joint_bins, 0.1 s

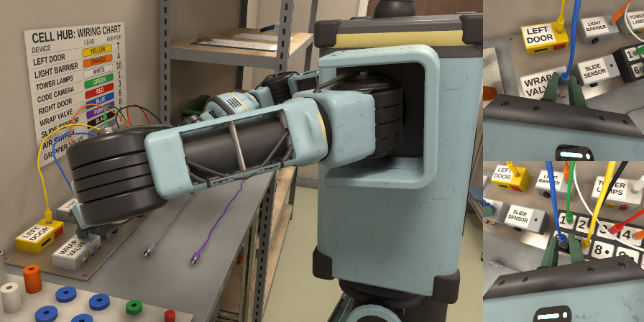R joints 78 18 -96 86 42 -46 49, 541 29 59, 52 39 -76, 61 -80 1, 20. L joints 86 51 -109 105 33 -41 68, 531 236 57, 63 -19 -75, -29 -96 0, 20. Torso joints 519. Base. Camera -64 846 546, 35 -86 -36, -91 -40 6

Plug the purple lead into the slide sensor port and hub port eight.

134 133 127 139 130 123 132 47 138 132 124 137 133 123 128 47 128 128 128 128
